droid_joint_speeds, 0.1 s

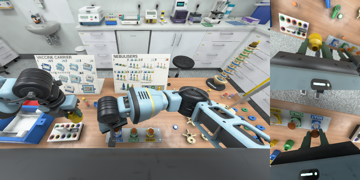R joints 90 -1 -89 104 69 -95 82, 307 93 112, 0 2 -100, -39 92 2, 28. L joints 99 69 -79 136 -94 92 74, 343 281 198, 0 -1 -100, 13 -99 1, 43. Torso joints 444. Base. Head 0 50. Camera 166 -1 593, 64 0 -77, 0 -100 0

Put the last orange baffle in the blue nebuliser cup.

[0.00, 0.01, 0.00, 0.05, -0.01, -0.01, 0.04, 0.78, 0.01, 0.00, 0.01, 0.05, 0.00, 0.01, 0.04, 0.69, 0.000, 0.009, 0.003, 0.00, 0.00, 0.00]
